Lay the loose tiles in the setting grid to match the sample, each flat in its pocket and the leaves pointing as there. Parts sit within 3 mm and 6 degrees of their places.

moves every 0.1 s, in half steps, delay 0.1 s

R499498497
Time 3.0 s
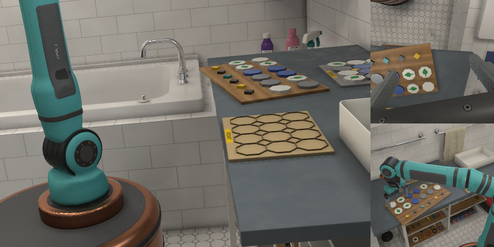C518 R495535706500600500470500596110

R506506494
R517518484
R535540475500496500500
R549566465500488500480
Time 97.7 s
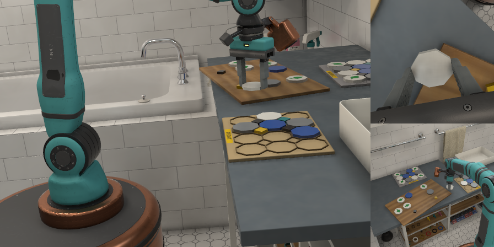C518 R539594582500600501424499565057

R478500371497506500500
R478500370
R479500369497504500500
R478502369499504501500
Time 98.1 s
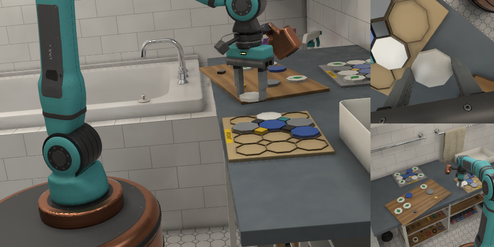C518 R535595558500600501426500567057

R479502370499506501500
R479504369
R479504371497506500500
R480506381
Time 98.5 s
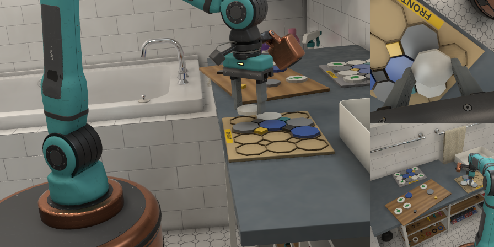C518 R531596535500600501428499570057

R483508394497504500500
R486508418497504500500
R491508441
R493508468500502500500
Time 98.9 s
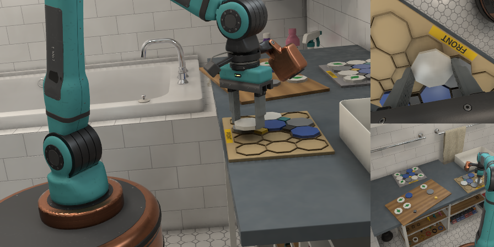C518 R528598519500600500430500572057

R497510486
hold
hold
hold
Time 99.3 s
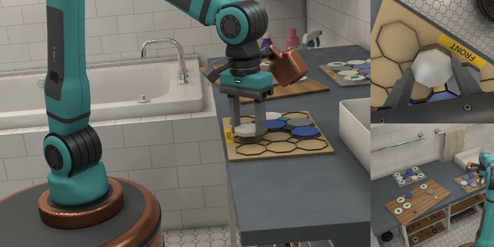C518 R528599517500600501430499572057

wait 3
R497498503
R496498504
hold
hold
R499496501
hold
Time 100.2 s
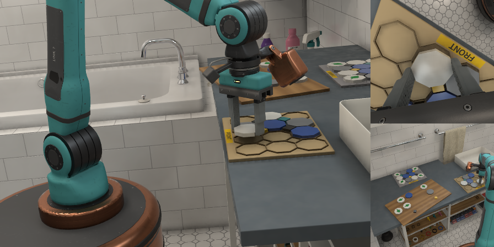C518 R528599517500600501430499572057

R499498501
R497506500
R497514500
R497516500
R499512501
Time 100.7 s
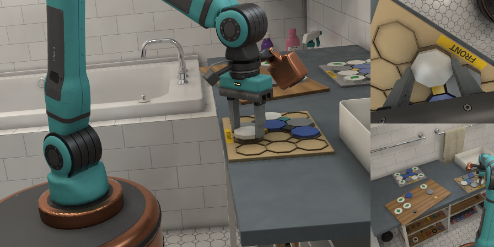C518 R528602517500600501430499572057

R499506501
R499502501499500499514
hold
hold
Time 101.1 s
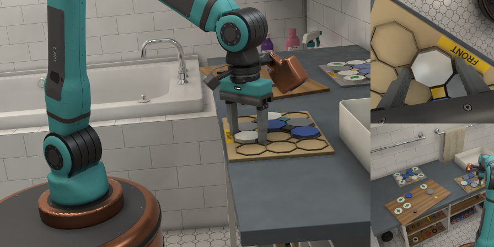C518 R528603517500600500430500572071

R497496500500500500500
hold
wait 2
R500478503
R500462511
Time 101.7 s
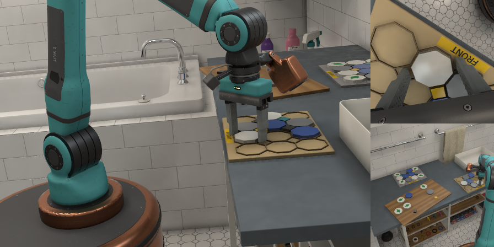C518 R528603517500600500430500572071

R501452545500498500500
R501456582500496500489
R504464610500494500500
R505472620500494500487
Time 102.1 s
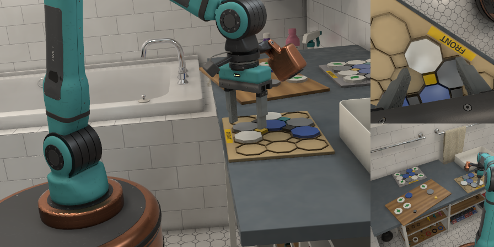C518 R528596524500600500430500571063

R505480624500492500500
R505486626501492499490
R503488626501492499500
R504492626501492499489
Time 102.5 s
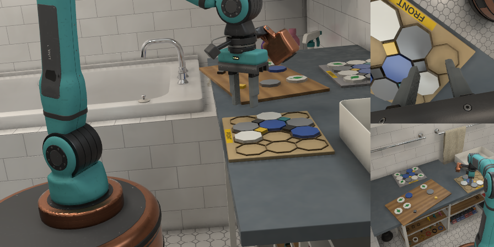C518 R530592549500600499426500567040

R504492628503492500500
R505494628503492500500
R505496627502492499500
R505498628500492500500
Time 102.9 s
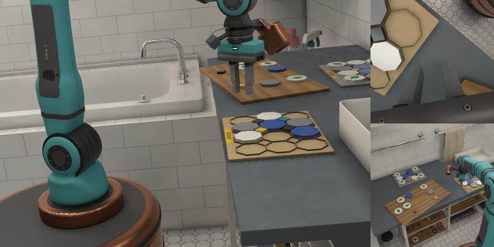C518 R531591571500600500423500563029

R503498628500492500500
R506500628503492500500
R505502626503490500500
R505506628502490499500
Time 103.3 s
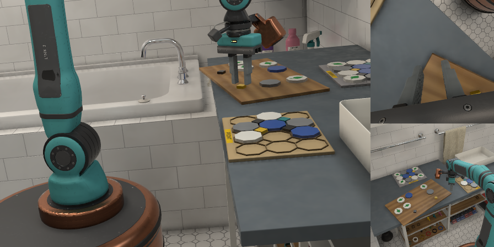C518 R532591594500600499420500559029

R504508625502492499500
R504510619502492499500
R504512596
R503514570503494501500
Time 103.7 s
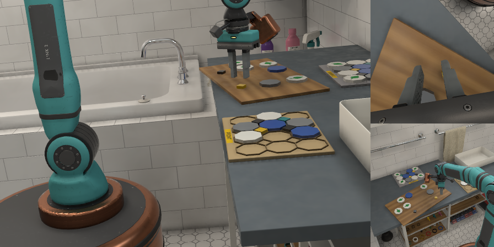C518 R533593614500600499417500555029

R502516539
R500514519
hold
hold
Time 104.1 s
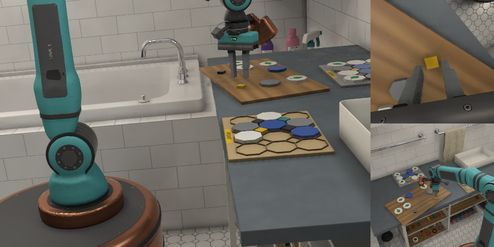C518 R534596623499600500415500553029

hold
R500516500
R502532499
R502536499
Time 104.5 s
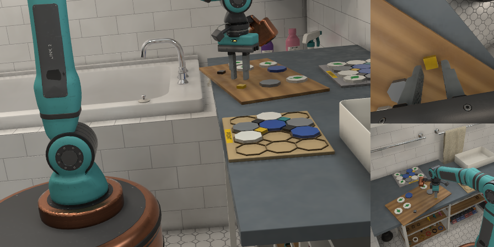C518 R534599623500600500415499553029

R500528500
R498516501
R498506501
hold
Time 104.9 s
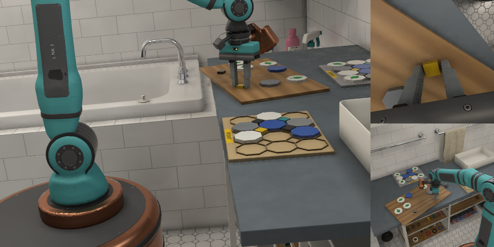C518 R534603623500600500415499553029

R497498499499500498471
hold
hold
hold
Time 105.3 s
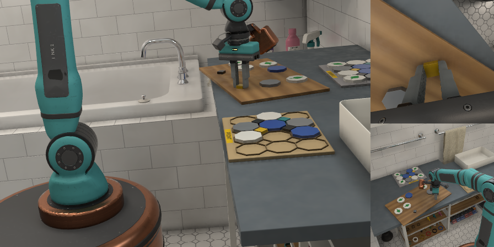C518 R534603623500600500415500553021

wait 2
R499478498
R501460490
R507454458500502500500
R511464420
R514476392500504500500
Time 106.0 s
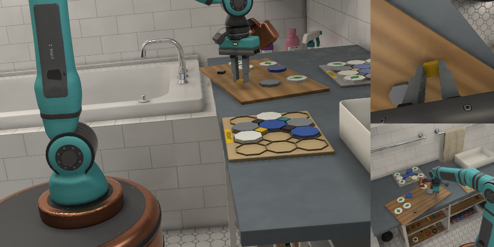C518 R535597619500600500416500554021

R516484380500506500500
R516488375498508501500
R516492373498508501500
R517494374497508499500
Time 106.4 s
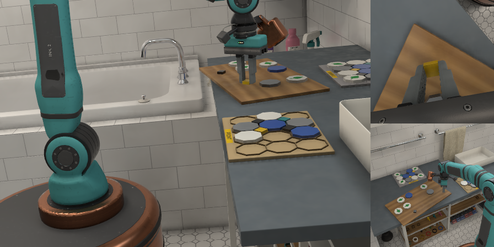C518 R538594598500600501418499557021

R517496375497508500500
R517494374497506500500
R518496374497506500500
R517498374497508500500
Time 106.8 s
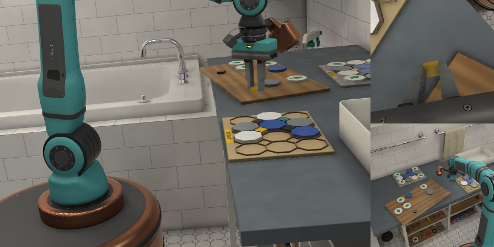C518 R541594575500600501420499561021

R517498375497508500500
R515500375500508500500
R517500375500508500500
R518502375498508501500
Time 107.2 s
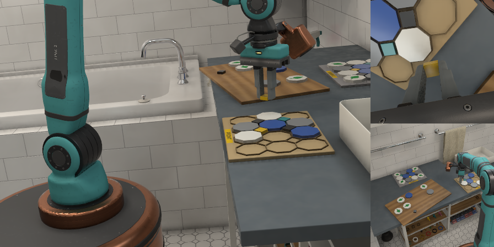C518 R545594552500600501424499565021

R517502376497506500500
R517504375497506500500
R515506376497508500500
R515510383497508500500
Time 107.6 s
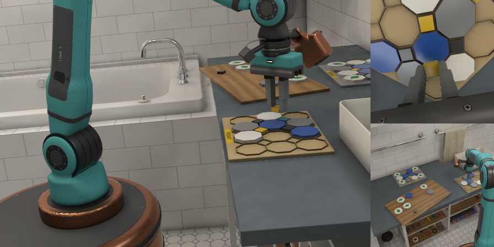C518 R548595530500600501427499568021

R513510397499508499500
R510510421
R507512445500504500500
R504510470
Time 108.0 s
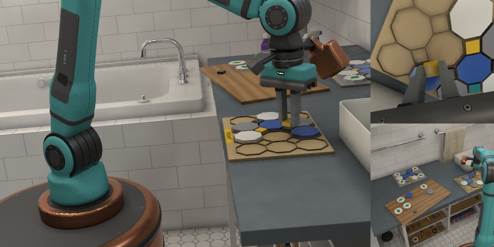C518 R551597512500600501430500571021

R501512487
hold
hold
hold
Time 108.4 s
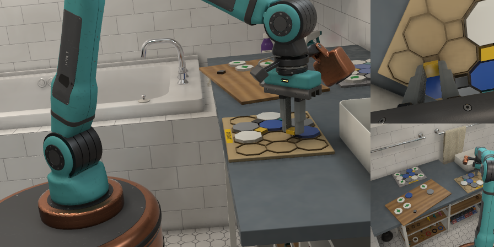C518 R551599509500600500430500572021

R499508501
R499516501
R499518501
R497512500
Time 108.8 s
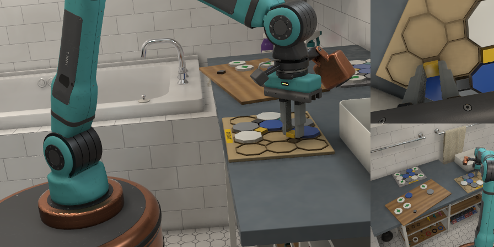C518 R551602509500600501430499572021

R497506500
R497502500499500499514
R499500501
hold
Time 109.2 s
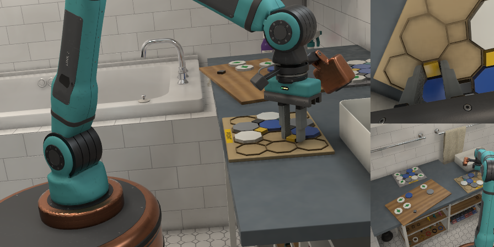C518 R551603509500600500430500572035

hold
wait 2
R499478504
R499462513
R501454548
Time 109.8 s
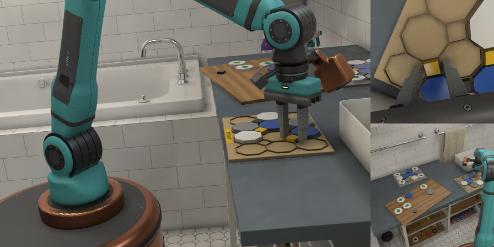C518 R551600510500600500430500572035

R503460583500498500508
R504468613
R507476624500496500509
R506482627500496500500
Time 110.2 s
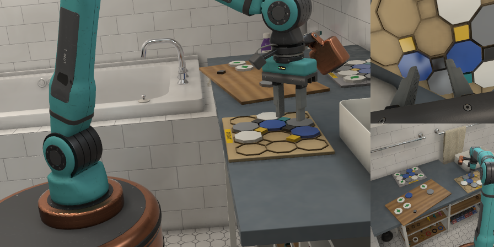C518 R552595527500600500429500571050

R507486626500494500508
R504488627503494500500
R506490627503494500508
R506490629
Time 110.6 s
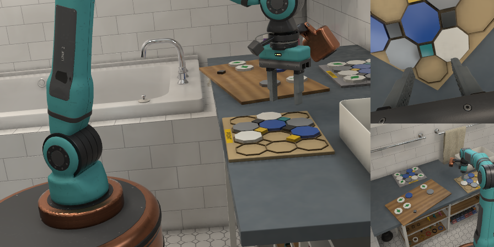C518 R554593547500600500427500568065

R508492629501496499500
R507492629501494499500
R506494629
R507494628500494500500
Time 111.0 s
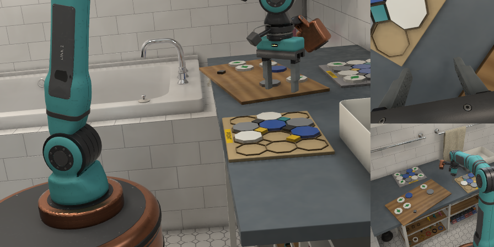C518 R555592573500600500425500566066

R507494629
R507496628502494499500
R506496628
R506496627503494500500
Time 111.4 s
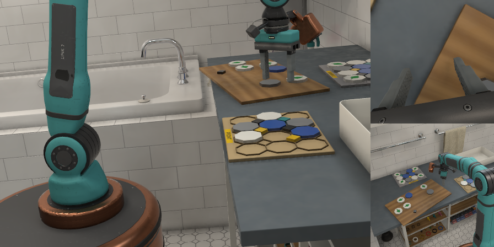C518 R557591597500600499423500563066

R507496629
R509496629500496500500
R508498629502496499500
R507498629502494499500
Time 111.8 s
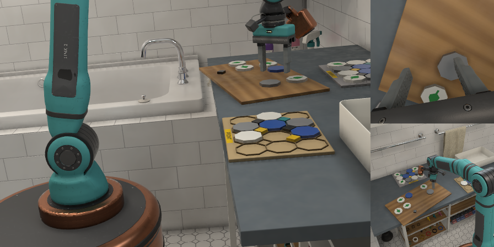C518 R558591620500600499421500561066

R507500628503494500500
R508500630
R508500628502496499500
R507500629502494499500
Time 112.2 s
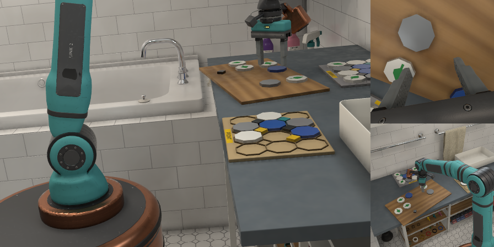C518 R560591643500600500419500559066

R508502627
R510504628501494502500
R508504628
R508508625502494499500
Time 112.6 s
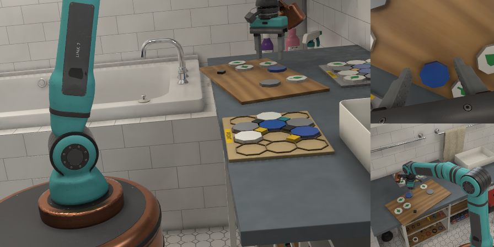C518 R561592663500600499417500556066

R507508618
R505510595502496499500
R504510569
R500512538
